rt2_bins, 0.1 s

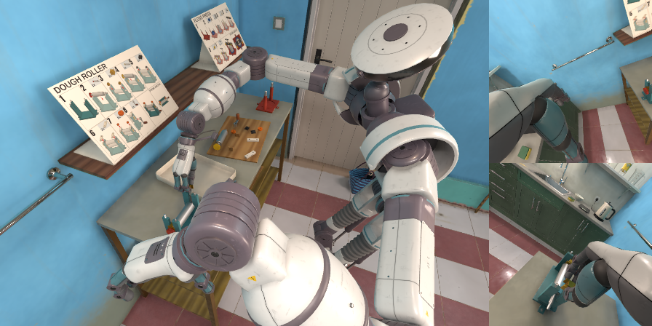R 747 39 1006, 0 0 -100, 34 94 0, 16, tips 21 39 153, 33 76 154, 9 75 155. L 657 566 1294, 0 0 -100, -100 0 0, 119, tips 21 14 152, 30 -130 154, 6 -130 154. Base. Camera 516 785 1796, 1 -75 -67, -100 -1 0

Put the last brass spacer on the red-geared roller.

0 128 128 125 128 128 128 253 128 128 128 128 128 128 128 128 128 128 128 128 128 128 128 0 128 128 128 128 128 128 128 128 128 128 128 128
